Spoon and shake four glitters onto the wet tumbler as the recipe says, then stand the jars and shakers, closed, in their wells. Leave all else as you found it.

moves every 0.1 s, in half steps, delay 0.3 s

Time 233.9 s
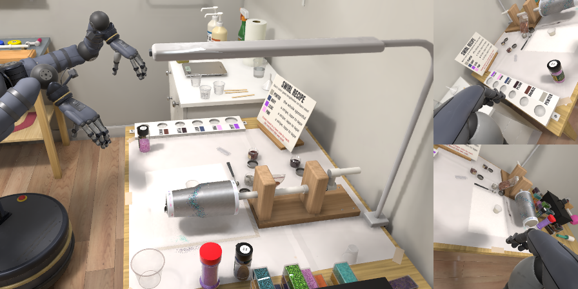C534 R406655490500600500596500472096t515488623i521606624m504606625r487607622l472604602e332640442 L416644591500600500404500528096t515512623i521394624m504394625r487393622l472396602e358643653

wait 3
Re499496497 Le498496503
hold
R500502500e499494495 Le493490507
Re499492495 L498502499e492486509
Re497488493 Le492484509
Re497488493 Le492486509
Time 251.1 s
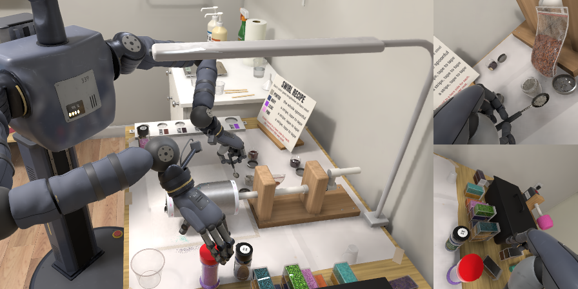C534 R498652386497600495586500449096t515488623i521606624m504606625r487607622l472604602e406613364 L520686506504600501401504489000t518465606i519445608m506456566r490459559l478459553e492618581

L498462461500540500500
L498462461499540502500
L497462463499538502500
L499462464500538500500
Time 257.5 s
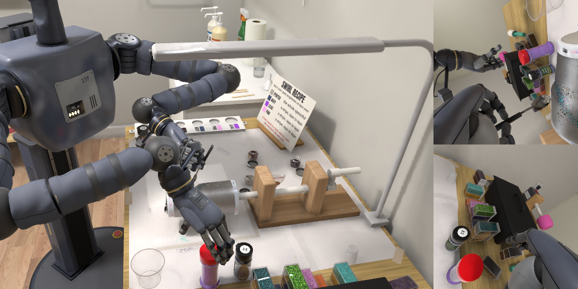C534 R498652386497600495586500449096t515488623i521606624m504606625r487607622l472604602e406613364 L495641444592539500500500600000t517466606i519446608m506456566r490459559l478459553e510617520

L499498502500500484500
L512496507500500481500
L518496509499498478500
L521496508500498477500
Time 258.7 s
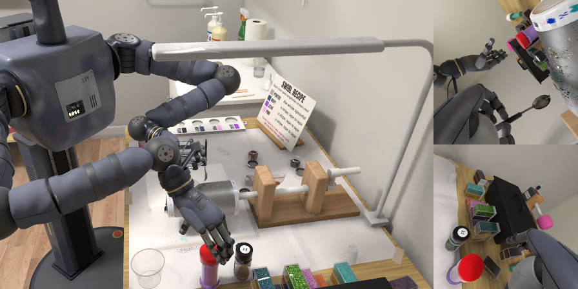C534 R498652386497600495586500449096t515488623i521606624m504606625r487607622l472604602e406613364 L500637446600494500500500600000t517466606i519446608m506456566r490459559l478459553e511615518

L510498504501500491500e500510516
Le501504510
hold
hold
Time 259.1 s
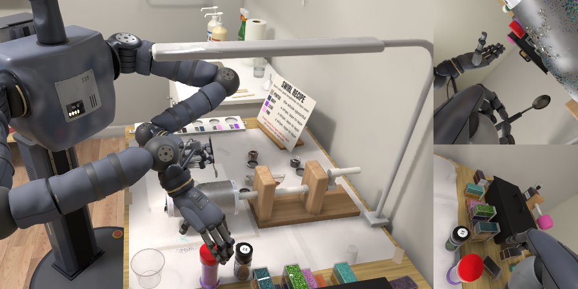C534 R498652387497600495586500449096t515488623i521606624m504606625r487607622l472604602e406613364 L503637447599484500500500600000t517466606i519446608m506456566r490459559l478459553e510620523

hold
L509504512492496505500e497516520
L520508529485492509500e492536547
L534514551473488517500e484548577
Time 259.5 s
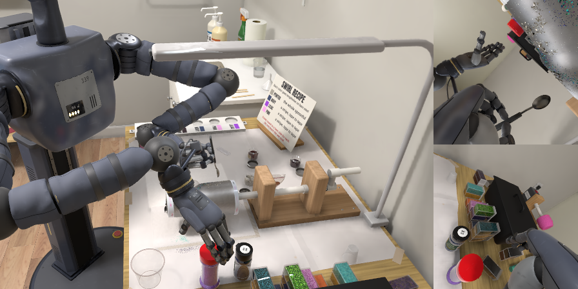C534 R498652386497600495586500449096t515488623i521606624m504606625r487607622l472604602e406613364 L504636447599483500500500600000t517466606i519446608m506456566r490459559l478459553e510620524

L546518570464484525500e482536590
L553520582459480529500e484514591
L556520586455478531500e482500590
L559520588455478531500e478490590
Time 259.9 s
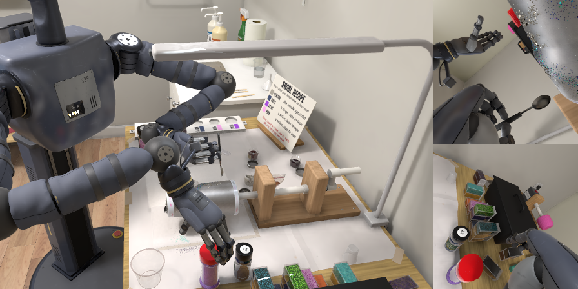C534 R498652386497600495586500449096t515488623i521606624m504606625r487607622l472604602e406613364 L511640458599497511490518598000t517466606i519446608m506456566r490459559l478459553e507628539

L559522588455478531500e477480591
L556524586455476531500e475478583
L548526579457476532500e473476570
L531536564459474533500
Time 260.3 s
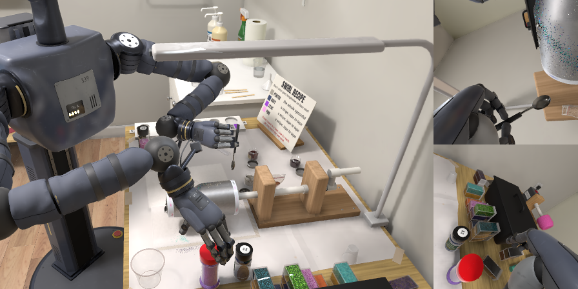C534 R498652386497600495586500449096t515488623i521606624m504606625r487607622l472604602e406613364 L524646478594527523467544583000t517466606i519446608m506456566r490459559l478459553e503626559

L514546551462470535500
L498556538465466537500
L488562530467466538500
L484564526467466538500
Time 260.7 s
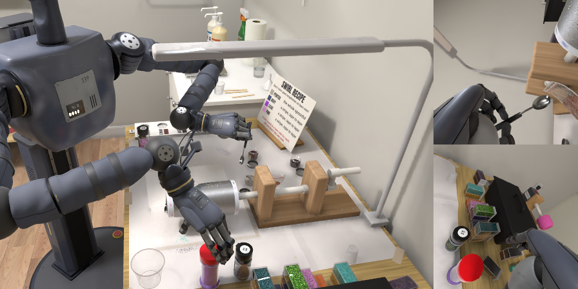C534 R498652387497600495586500449096t515488623i521606624m504606625r487607622l472604602e406613364 L530655493577557527439555558000t517466606i519446608m506456566r490459559l478459553e498623571

L485564528467466538500t501497499i501504498
L484564530467466538500
L486566531467466538500e487494520
L486566531467466538500e487488525
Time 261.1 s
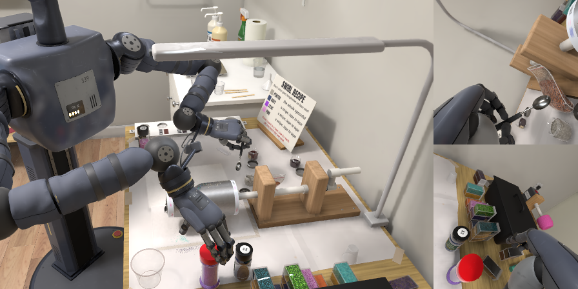C534 R498652386497600495586500449096t515488623i521606624m504606625r487607622l472604602e406613364 L526670499549583526414543525000t517466606i519446608m506456566r490459559l478459553e496626572

L486564531468466537500
L488560528471472532500
L491554523477478526500
L493546515485486517500
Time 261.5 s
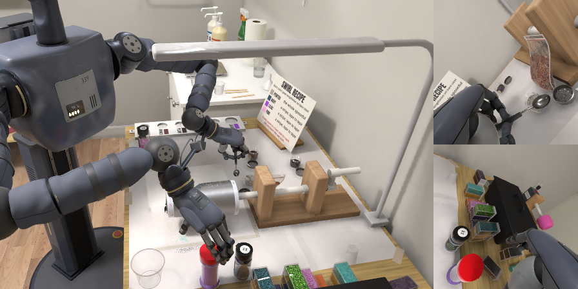C534 R498652386497600495586500449096t515488623i521606624m504606625r487607622l472604602e406613364 L522686506518598511402518493000t517466606i519446608m506456566r490459559l478459553e493625578

L497538505493494507500
L499532502
L500526500
L500520500
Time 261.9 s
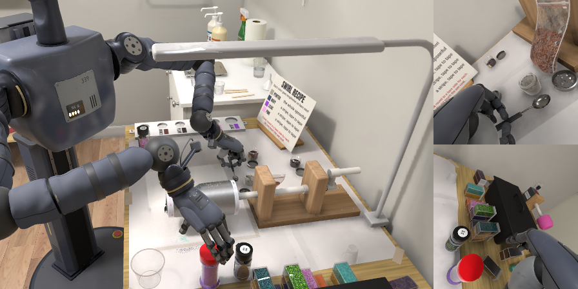C534 R498652387497600495586500449096t515488623i521606624m504606625r487607622l472604602e406613364 L520696509504600500402504480000t517466606i519446608m506456566r490459559l478459553e490624581

L500512500
hold
hold
Lt500498499i500503498
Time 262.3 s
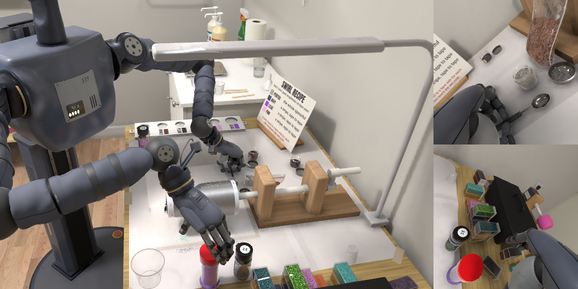C534 R498652386497600495586500449096t515488623i521606624m504606625r487607622l472604602e406613364 L520701509504600500402504480000t517466606i519446608m506456566r490459559l478459553e490626580

Lt500499500i500501500
Lt500501500i500499500
Lt500503500i500498500
Lt500504500i500497500
L500502500t500505501i500496500
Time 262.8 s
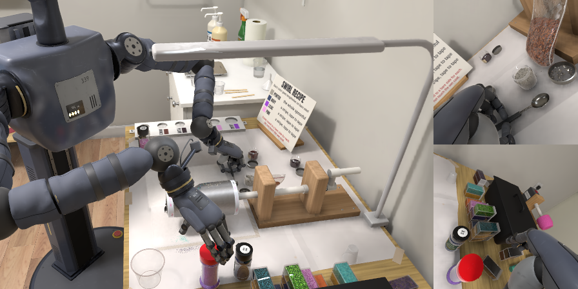C534 R498652386497600495586500449096t515488623i521606624m504606625r487607622l472604602e406613364 L520701509504600500402504480000t517466606i519445608m506456566r490459559l478459553e490626580

Lt500507501i499488500m500501504r500500502l500501502
Lt500507502i498488500m500500506r500500503l500501504
Lt500506500i498491499m500500506r500500504
Li499499500m500500504l501501504
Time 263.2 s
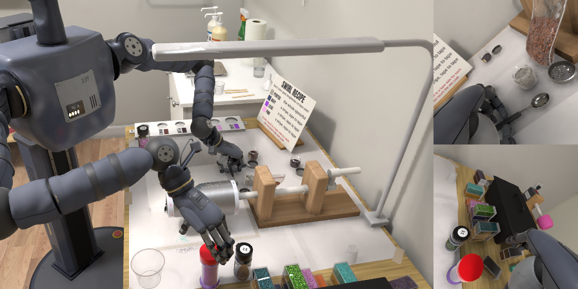C534 R498652386497600495586500449096t515488623i521606624m504606625r487607622l472604602e406613364 L520701509504600500402504480006t517470606i519442608m506456566r490459559l478459553e490626580

Lt500503500i500502500r500500502
Lr500500502
Lt500500501i500502500m500500501r500501502
Lt500497501
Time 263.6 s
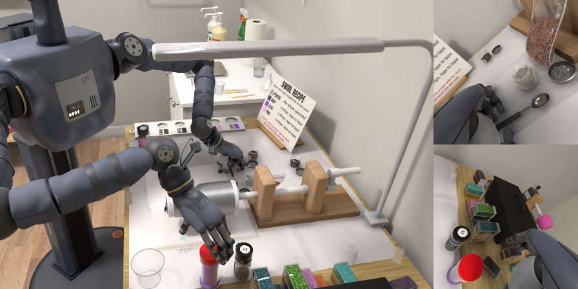C534 R498652386497600495586500449096t515488623i521606624m504606625r487607622l472604602e406613364 L520701509503600500402503480016t517476606i517432608m506456573r490459563l479461558e490626580

Lt500496501
Lt500499500i500502499
L502500501t500498499i501504499m500500497r500500497l500499498
L502492501l501500497
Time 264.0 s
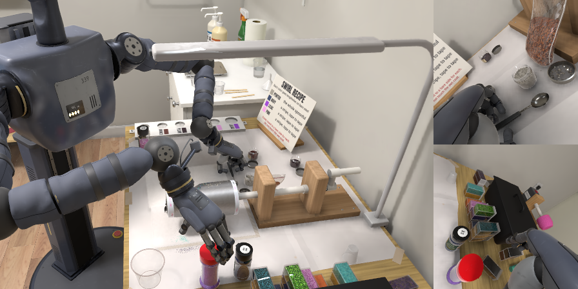C534 R498652386497600495586500449096t515488623i521606624m504606625r487607622l472604602e406613364 L520701509503600500402503480013t517473606i517435607m506457574r490460566l479461559e490626580

L500478500t500498500i500503500m500500497r500500497l501500497
L500462500t500500501i499497501m500500503r500500502l500500502
L500454500m500500502r500500502
L500460500m500500502r500500502l500500502
L498472499m500500501r500500502
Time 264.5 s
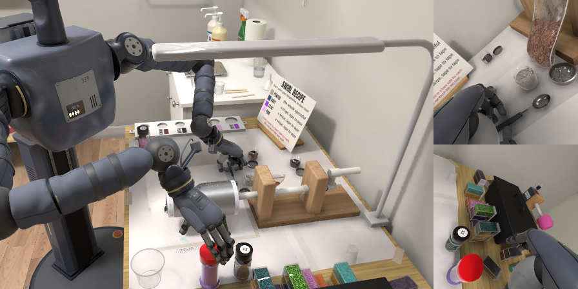C534 R498652386497600495586500449096t515488623i521606624m504606625r487607622l472604602e406613364 L520696509504600500402504480009t517471606i518437607m507457572r490460563l479461557e490625581

L500486500
Lr500500501
hold
hold
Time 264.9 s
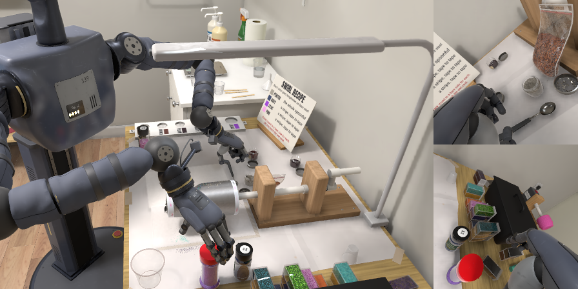C534 R498652386497600495586500449096t515488623i521606624m504606625r487607622l472604602e406613364 L520690509504600500402504480011t517472606i517435608m507457574r490460566l479461559e490622582

Lt500500501i500499501m500500501
Lt501506509i499491511m499501509
Lt501520516i500476517m498489531
Lt500531515i504467513m499460546
Lt498529507i506475505m501440537
Lt499519501i506489500m502450516
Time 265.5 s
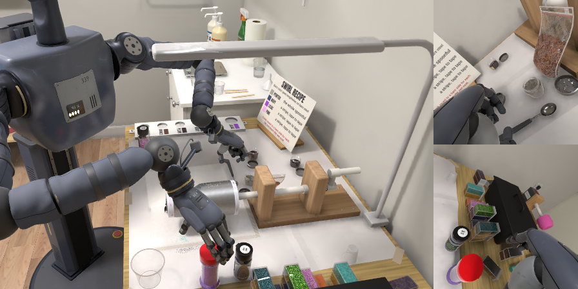C534 R498652386497600495586500449096t515488623i521606624m504606625r487607622l472604602e406613364 L520690509504600500402504480026t518480617i516422620m506457588r490460566l479461559e490622582

Lt498509499i503497500
Li502497499
Lt499502499m500498500
Lt499499500i500501500m500502500
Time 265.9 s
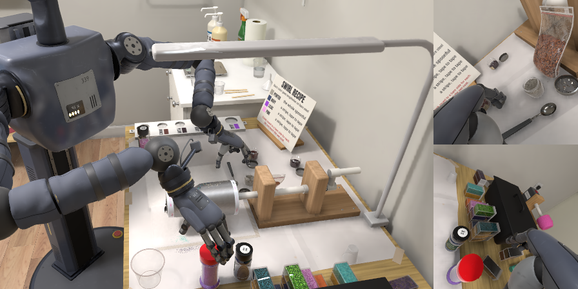C534 R498652386497600495586500449096t515488623i521606624m504606625r487607622l472604602e406613364 L520690509504600500402504480096t517510624i523398625m506398626r490460566l479461559e490622582

L509494496503504499500t500490501i500509500m500511500
L523484489507510497500t500484501i500509500m500512500
L544470478510520495500t500486501i500508499m500512500e516490486
L565458470517530492500t500488500i500509499m500512500
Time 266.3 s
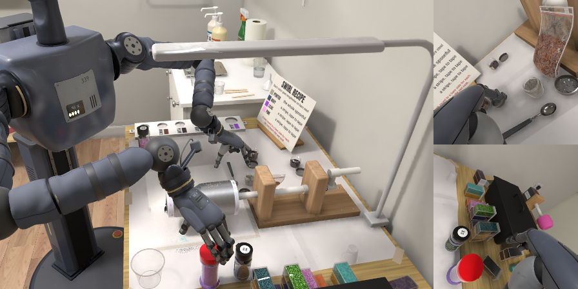C534 R498652386497600495586500449096t515488623i521606624m504606625r487607622l472604602e406613364 L520690509504600501402504481096t515510623i523400626m506396625r490460566l479461559e490622582

L580450465520536491500t500487500i500511500m500512500
L585446461521538489500t500487500i500512500m500512500
L587444462522540487500t500490500i500512500m500511500
L587444462521540489500t500498500i500501500m500502500r500500499
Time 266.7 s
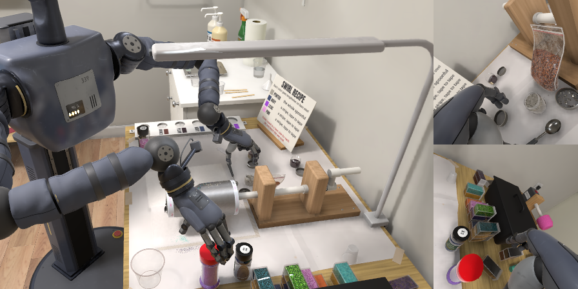C534 R498652386497600495586500449096t515488623i521606624m504606625r487607622l472604602e406613364 L532683504509599510400509499064t515492625i523413625m506413625r490460566l479461559e494621578

L588444463521540489500t500502500i500501500m500501500r500500499
L587446462522542487500t500501500i500501500m500501500r500500501
L587446462522542487500t500495499i500505499m500504499r500500499l500500499e523484467
L586446463522540487500t500497500i500503500m500503500r500500501l500500501e524478465
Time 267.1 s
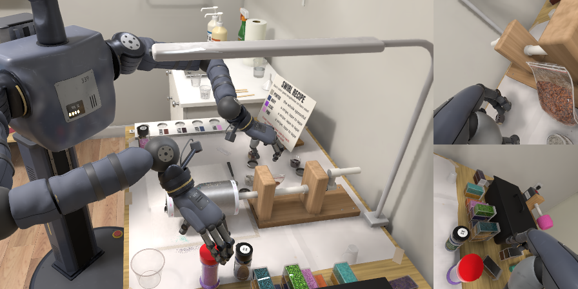C534 R498652387497600495586500449096t515488623i521606624m504606625r487607622l472604602e406613364 L552670496521595521406514530044t515482625i523423626m506423625r490460566l479461559e499619571

L586448463521540489500t500496500i500502500r500500499l501500500
L585450461521540489500t500501500i500500501r500500501
L582464454522540487500t499500500
L577484446522542487500t500501500
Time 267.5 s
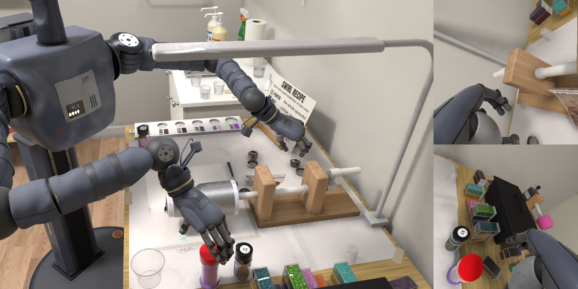C534 R498652387497600495586500449096t515488623i521606624m504606625r487607622l472604602e406613364 L572658488537589528421514560038t515480624i523426625m506426625r490460566l478461559e504615562

L569506437521540489500i500501499l500500501
L562522430518536490500
L546526439515530491500
L531520458511522493500
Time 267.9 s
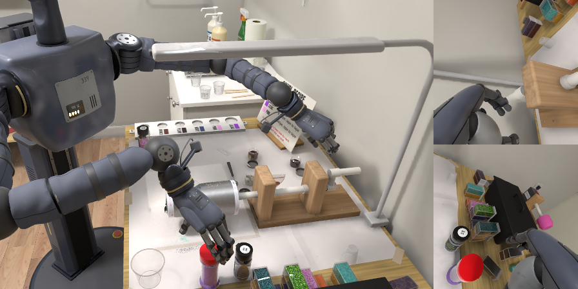C534 R498652387497600495586500449096t515488623i521606624m504606625r487607622l472604602e406613364 L590651477552580528444507583038t515480624i523426626m506426625r490460566l479461559e509614548

L515512479
L503506495501504498500
Le502496501
hold
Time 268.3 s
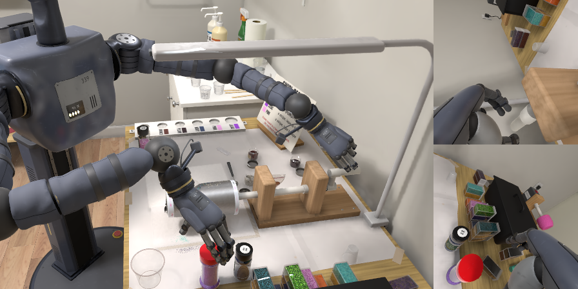C534 R498652386497600495586500449096t515488623i521606624m504606625r487607622l472604602e406613364 L600655465562575525462501592038t515480624i523427625m506426625r490460567l479461560e511615536

hold
L504508500
L511516505
L521526508
